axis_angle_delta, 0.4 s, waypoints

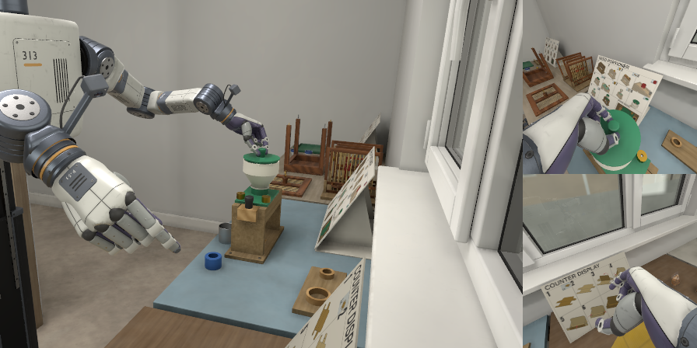R 568 -311 355, 50 50 -71, 71 -70 0, 40, tips 15 9 124, 15 85 125, 6 44 74, -10 40 66, -22 39 59. L 494 438 297, 51 -28 -82, -50 -86 -2, 7, tips 16 -30 124, 16 -60 125, 6 -45 63, -10 -43 56, -22 -42 51. Base. Camera 818 -763 585, -25 93 -28, 96 27 5

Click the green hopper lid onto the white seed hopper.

right position: 0.0 0.0 0.0; gripper: 4.0; thumb: 0.0 0.0 0.0; index: 0.0 0.0 0.0; middle: 0.0 0.0 0.0; ring: 0.0 0.0 0.0; little: 0.0 0.0 0.0
left position: 0.0 0.0 -1.5; gripper: 0.0; thumb: 0.2 -1.7 -0.5; index: 0.2 1.6 -0.6; middle: 0.0 0.1 0.0; ring: 0.0 0.0 0.0; little: 0.1 0.1 0.1
base: 0.0 0.1 0.0
